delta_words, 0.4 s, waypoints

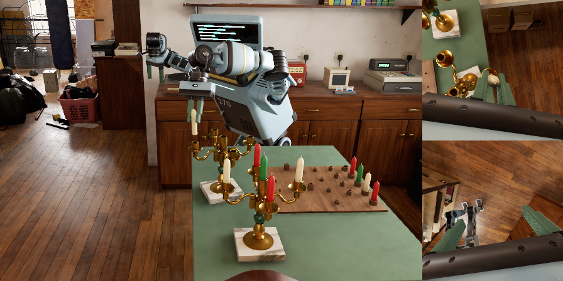R -296 468 2028, 0 100 0, -63 0 78, 110. L -51 405 1178, -10 90 -42, -95 4 30, 17. Base. Camera 702, 0 38 93, 100 -1 0

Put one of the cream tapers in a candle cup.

R right 0 L down 20 tipaway 0 close 5 B500500500
